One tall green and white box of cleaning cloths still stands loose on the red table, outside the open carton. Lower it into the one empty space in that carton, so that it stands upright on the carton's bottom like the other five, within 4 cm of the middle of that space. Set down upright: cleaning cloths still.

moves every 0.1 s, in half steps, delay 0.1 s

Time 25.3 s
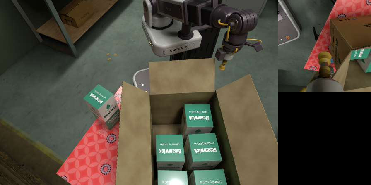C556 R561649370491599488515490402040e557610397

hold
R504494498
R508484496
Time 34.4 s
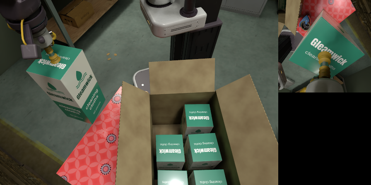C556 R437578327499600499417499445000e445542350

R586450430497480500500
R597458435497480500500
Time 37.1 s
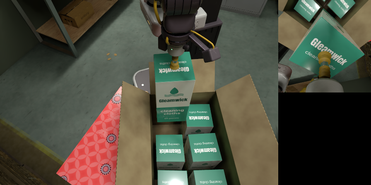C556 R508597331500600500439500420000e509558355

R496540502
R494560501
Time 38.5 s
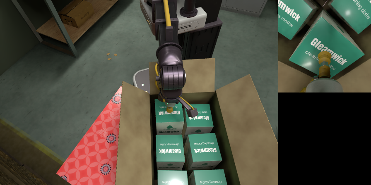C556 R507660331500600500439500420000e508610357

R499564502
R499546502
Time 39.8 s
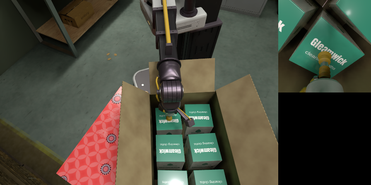C556 R507675332500600500439500420000e508625356

hold
hold
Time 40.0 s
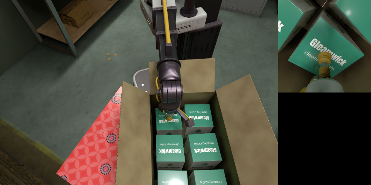C556 R507675331500600500439500420040e508626356

hold
R499492502
R499482502
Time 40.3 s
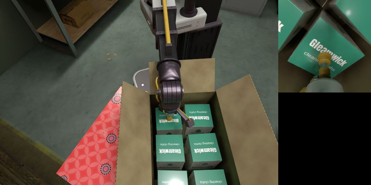C556 R507675331500600500439500420040e508626356

R500462503
R502444501
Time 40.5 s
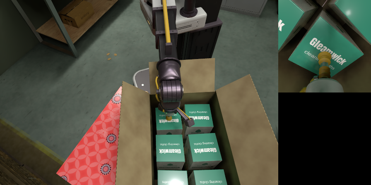C556 R507674332500600500439500420040e508624357

R502422501497500500500
R500406503490500500500
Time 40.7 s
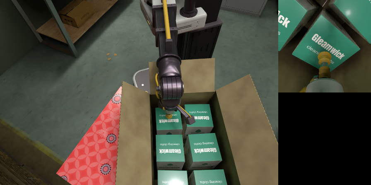C556 R507669332500600500439500420040e508620357

R499394504474500501500
R500388507462500501500
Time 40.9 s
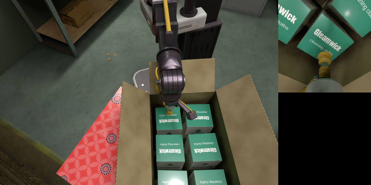C556 R507660332500600498439498421040e508613358

R500392510449500501500
R500398510446500502500
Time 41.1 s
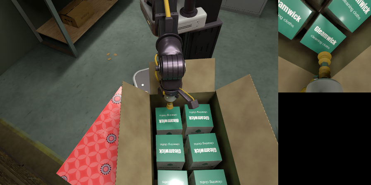C556 R507649332500599486439488421040e508604364

R500400513443500502500
R499400512445500503500
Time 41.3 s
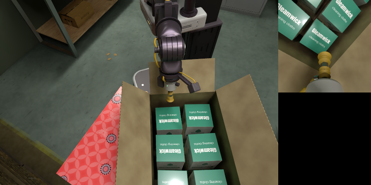C556 R507640333499595468439474425040e508598373

R500406513452500501500
R500420513464500501500
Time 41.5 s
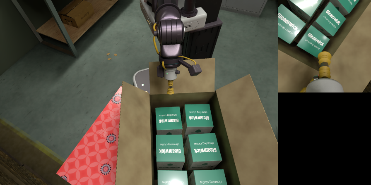C556 R507630334499587451440460431040e508593383

R501444508477500500500
R501464506
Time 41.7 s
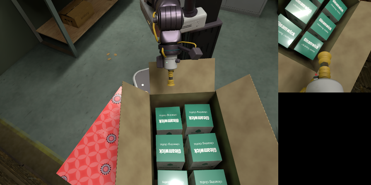C556 R507621336499580440440452437040e509589389

R500482503494500501500
hold
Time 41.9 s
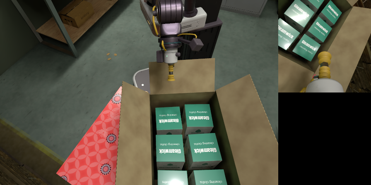C556 R507617336498577436440448439040e509587391

hold
hold
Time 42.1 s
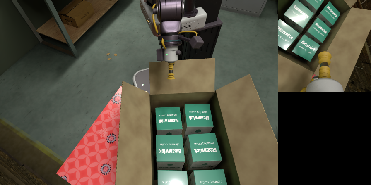C556 R507616337498576436440448440040e509586392

hold
hold
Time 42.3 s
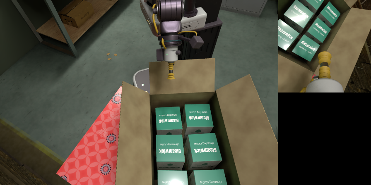C556 R507617336498576436440448440040e509586392

hold
hold
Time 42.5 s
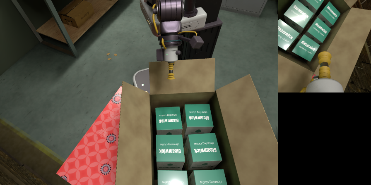C556 R507617337498577436440448439040e509586392

hold
hold
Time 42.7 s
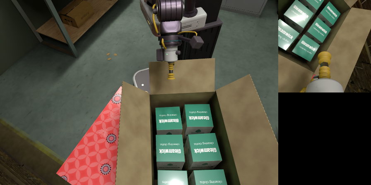C556 R507617336498577436440448439040e509586392

hold
hold
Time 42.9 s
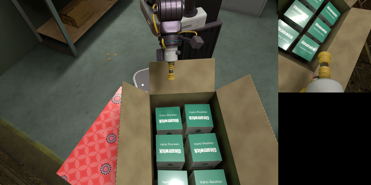C556 R507617337498577436440448439040e509586392

done
